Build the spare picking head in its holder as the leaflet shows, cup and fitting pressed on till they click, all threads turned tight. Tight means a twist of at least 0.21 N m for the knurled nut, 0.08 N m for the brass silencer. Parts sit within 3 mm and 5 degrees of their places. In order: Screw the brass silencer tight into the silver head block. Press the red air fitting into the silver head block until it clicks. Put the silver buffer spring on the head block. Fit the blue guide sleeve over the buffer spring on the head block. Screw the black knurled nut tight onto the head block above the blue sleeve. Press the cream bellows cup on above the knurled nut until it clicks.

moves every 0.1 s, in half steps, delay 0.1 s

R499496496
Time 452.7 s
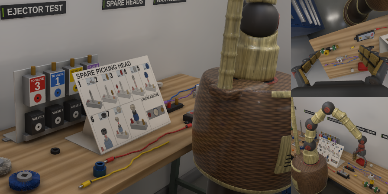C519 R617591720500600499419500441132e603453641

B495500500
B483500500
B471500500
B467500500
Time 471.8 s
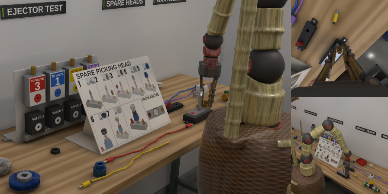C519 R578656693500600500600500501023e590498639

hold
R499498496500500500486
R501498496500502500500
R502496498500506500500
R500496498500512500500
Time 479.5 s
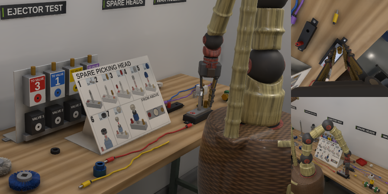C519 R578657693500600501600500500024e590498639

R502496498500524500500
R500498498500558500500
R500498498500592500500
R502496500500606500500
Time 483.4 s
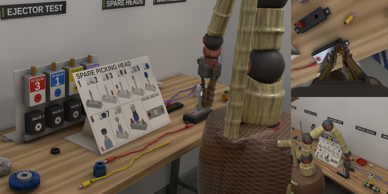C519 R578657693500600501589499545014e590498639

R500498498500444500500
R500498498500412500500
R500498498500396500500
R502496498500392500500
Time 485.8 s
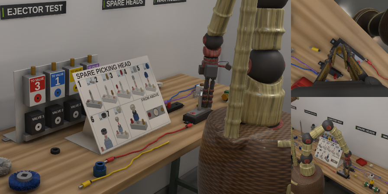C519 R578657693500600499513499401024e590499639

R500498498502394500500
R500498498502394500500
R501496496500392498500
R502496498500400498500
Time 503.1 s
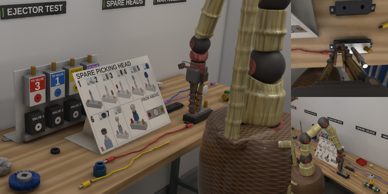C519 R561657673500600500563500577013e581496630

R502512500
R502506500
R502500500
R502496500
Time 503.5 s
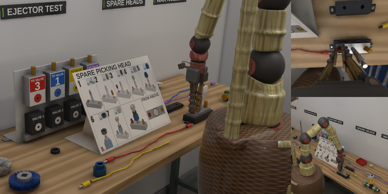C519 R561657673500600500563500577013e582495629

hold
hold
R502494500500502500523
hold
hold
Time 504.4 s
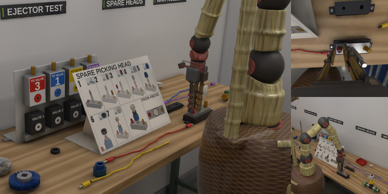C519 R561657673500600500564500577031e582495629

R502498498
R502490498
R502474498
R502450500
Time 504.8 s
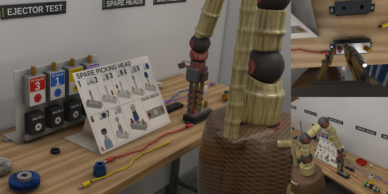C519 R561656673500600500564500577036e582495628

R500428500
R493412505
R481404511
R467412523
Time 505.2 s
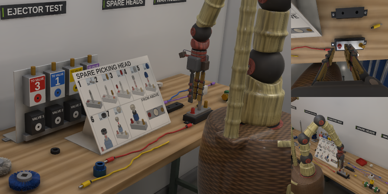C519 R560640674500600501564499577036e588486615

R452430533
R438458545500498500500
R425488555500496500500
R431510565500488500500
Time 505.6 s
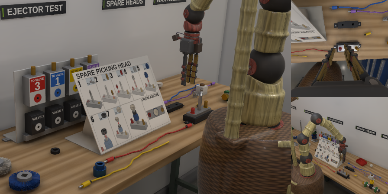C519 R549628682500600501563499577036e583486618

R447522577500472502500
R474530585500458502500
R507534590500452502500
R533534590502450502500
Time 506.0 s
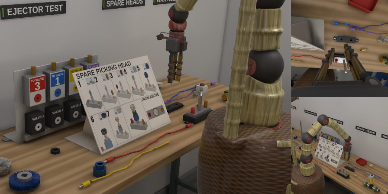C519 R539634699501600500544500590036e576494633

R551532586502448502500
R558532580502446502500
R562534580502444500500
R562534580502442500500
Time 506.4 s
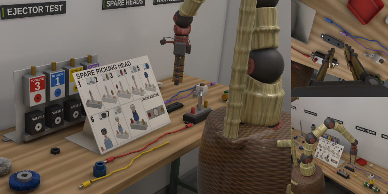C519 R547640715499600500512500599036e578500643

R562534580502442500500
R562532578502444500500
R562532578504444499500
R559532574504446499500
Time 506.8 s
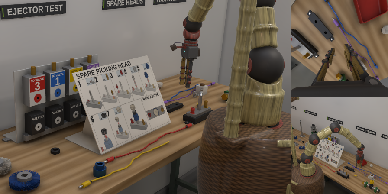C519 R560648733499600499471501596036e582509657

R554532567502448500500
R542526552502452500500
R530520538502456500500
R517512522504466497500
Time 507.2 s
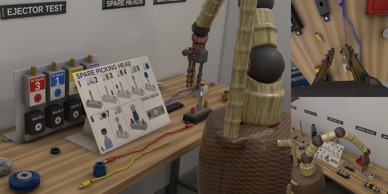C519 R572656748499600499434500575036e588520669

R509508509
R504502501502496500500
hold
hold
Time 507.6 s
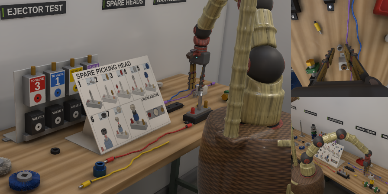C519 R574658751499600500426500567036e588522670

hold
hold
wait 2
R497496494
hold
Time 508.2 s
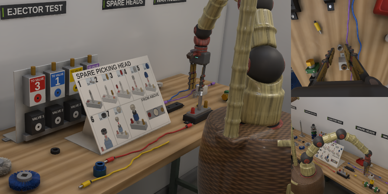C519 R574658751499600500426500567036e588522670

hold
hold
R498510500
R498524500
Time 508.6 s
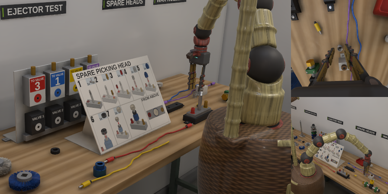C519 R574658751499600500426500567036e588521670

R498532500
R498528500
R500518498
R499508496
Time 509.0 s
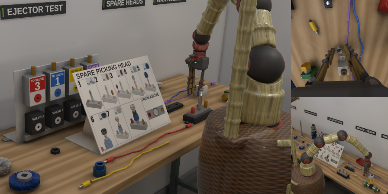C519 R573665751499600500426500567036e587526673

hold
hold
hold
R500496498500500500482
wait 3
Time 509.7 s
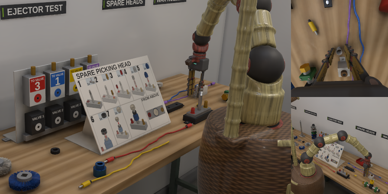C519 R573666751499600500426500567036e587527673

hold
hold
hold
hold
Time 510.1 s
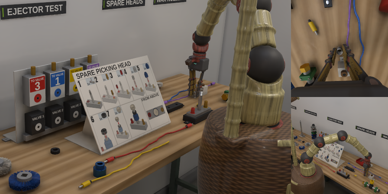C519 R573666751499600500426500567022e587527673

hold
R500496498500500500495
R501488496500504500500
R501474494500508500500
R500454484502514500500
R497438466500516500500
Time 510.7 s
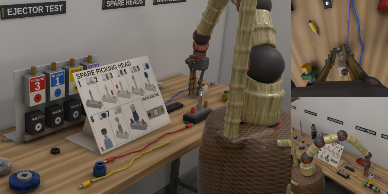C519 R573663751499600500429500570022e588523670

R496432444500516500500
R497436424498518500500
R497446411498518500500
R494454406498518500500
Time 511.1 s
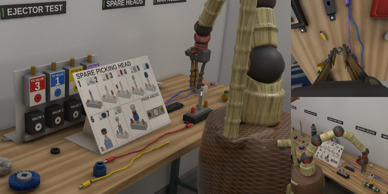C519 R573650738499600501439499579022e588509658

R494458404498520498500
R496460404498520498500
R496460404498520500500
R496460402498518500500
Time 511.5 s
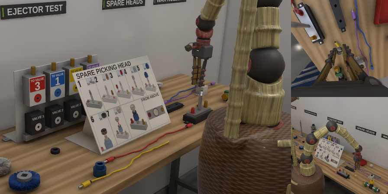C519 R572642721500600501449499586022e589500646

R494460402498518500500
R494460402498518500500
R494464406496518501500
R496468416496518501500
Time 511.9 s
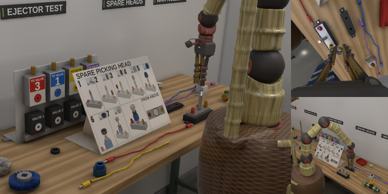C519 R570633697500600501463499593022e591488624

R498476430498518500500
R498486448498516500500
R499494468498512500500
R500500486
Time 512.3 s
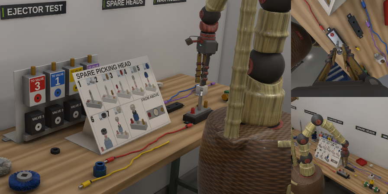C519 R570629685500600501473499596022e593484615

R501502496
R502502498
hold
hold
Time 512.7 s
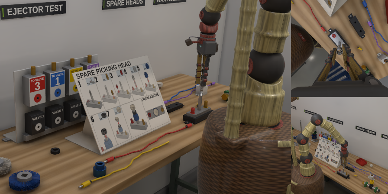C519 R570630683500600500476500597022e593484615

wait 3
R502498500
hold
R502498500
hold
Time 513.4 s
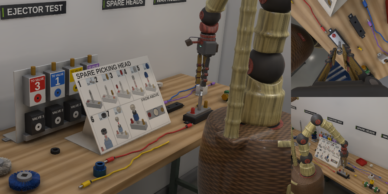C519 R570630683500600500476500597022e593484615

hold
R502508498
R500520498
R500526498
R500528500
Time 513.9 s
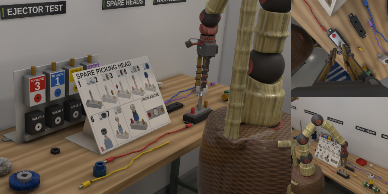C519 R570633683500600500476500597022e592485617

R502542498
R504556497
R502566500
R502570498
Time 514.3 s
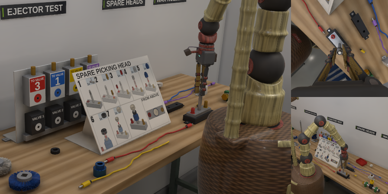C519 R570642683500600500476500597022e590489623

R502558498
R502538498
R502520498
R502510498
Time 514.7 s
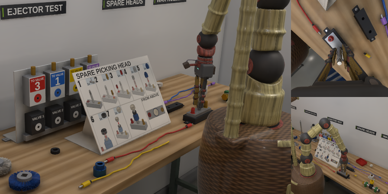C519 R570655683500600500475500597022e587495632

hold
R502500498
hold
hold
R502498500
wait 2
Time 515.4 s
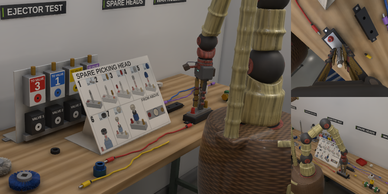C519 R570656683500600500476500597022e586496633

hold
hold
hold
hold
hold
R502498498500500500538
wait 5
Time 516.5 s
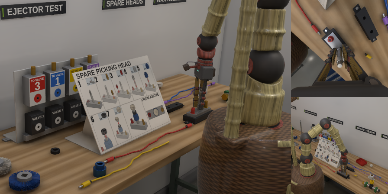C519 R570656683500600500475500597030e586496633

hold
hold
hold
hold
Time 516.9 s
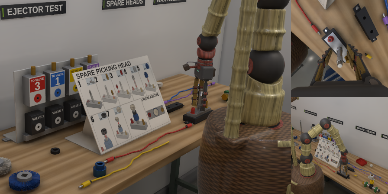C519 R570656683500600500476500597060e586496633

R500492500
R500480498
R502460498
R502436498
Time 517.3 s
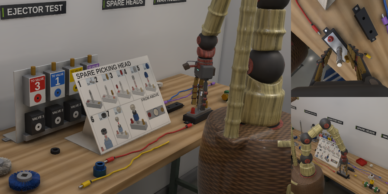C519 R570654683500600500475500597060e587494630

R502416498500498500500
R500412498500488500500
R499424496500478500500
R492446489500474500500
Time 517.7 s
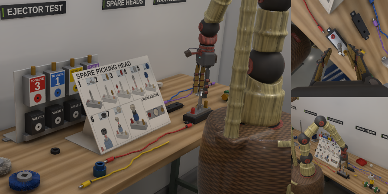C519 R570639683499600501472499596060e591488621

R484468476498472500500
R469486452498470500500
R456498434500470500500
R446504419500468500500
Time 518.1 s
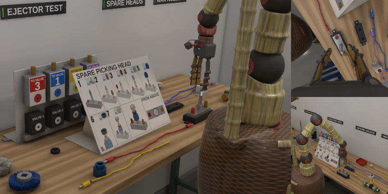C519 R564632676499600500450499587060e591484610

R441510412500468500500
R440512410498468500500
R441514412498466502500
R441512414498464502500
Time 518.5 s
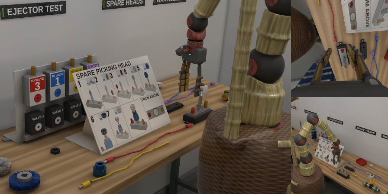C519 R552634658500600501431500572060e589483603

R441514412498464502500
R441512412498466502500
R440514410496466503500
R441512412496464503500
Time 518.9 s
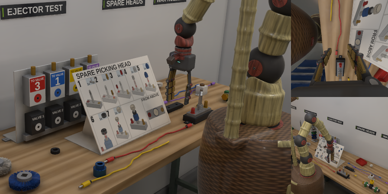C519 R540637642501600501416500555060e586483599

R441512412498462502500
R441512412498464502500
R441514412496464503500
R441514412496464503500
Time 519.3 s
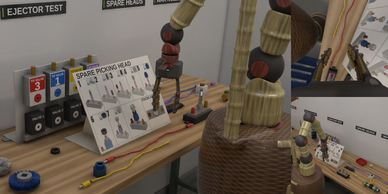C519 R527640623501600501405500530060e579484596

R441512412496464503500
R441512412496464503500
R441512412498464502500
R441512412498464502500
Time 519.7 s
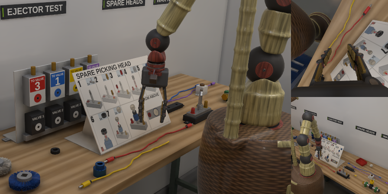C519 R514644604500600501400500503060e570487591

R441512412496464503500
R441512412496466501500
R439512412498466500500
R439512412498468502500
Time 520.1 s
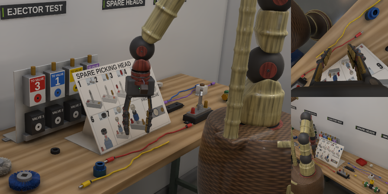C519 R501647586501600501403501477060e560491585

R441514412496468503500
R441514412496468503500
R441512414498470502500
R446512419498472502500
